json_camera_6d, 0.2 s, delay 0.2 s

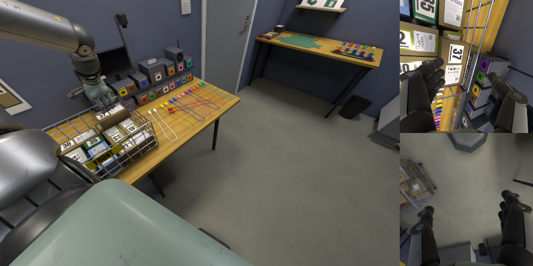R 453 59 239, 0 66 75, -54 -63 55, 126, tips 0 -75 145, 23 74 147, 0 74 147, -23 74 147. L -462 -147 653, -40 36 84, -72 -69 -5, 85, tips 0 52 145, 23 -51 147, 0 -51 147, -23 -51 147. Base. Head 29 49. Camera 614, 0 -66 -75
{"right": {"position": [0.453, 0.059, 0.239], "rotation": [-0.842, 0.403, -0.359, -0.540, -0.633, 0.554], "gripper": 0.126, "thumb": [0.000, -0.075, 0.145], "index": [0.023, 0.074, 0.147], "middle": [0.000, 0.074, 0.147], "ring": [-0.023, 0.074, 0.147]}, "left": {"position": [-0.462, -0.147, 0.653], "rotation": [-0.562, 0.627, -0.539, -0.723, -0.689, -0.048], "gripper": 0.085, "thumb": [0.000, 0.052, 0.145], "index": [0.023, -0.051, 0.147], "middle": [0.000, -0.051, 0.147], "ring": [-0.023, -0.051, 0.147]}, "base": [0.000, 0.000, 0.000], "head": [0.500, 0.849]}

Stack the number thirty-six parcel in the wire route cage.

{"right": {"position": [0.453, 0.058, 0.240], "rotation": [-0.842, 0.403, -0.359, -0.540, -0.634, 0.554], "gripper": 0.126, "thumb": [0.000, -0.075, 0.145], "index": [0.023, 0.074, 0.147], "middle": [0.000, 0.074, 0.147], "ring": [-0.023, 0.074, 0.147]}, "left": {"position": [-0.531, -0.150, 0.643], "rotation": [-0.215, 0.740, -0.638, -0.951, -0.308, -0.036], "gripper": 0.086, "thumb": [0.000, 0.052, 0.145], "index": [0.023, -0.051, 0.147], "middle": [0.000, -0.051, 0.147], "ring": [-0.023, -0.051, 0.147]}, "base": [0.000, 0.000, 0.000], "head": [0.499, 0.849]}
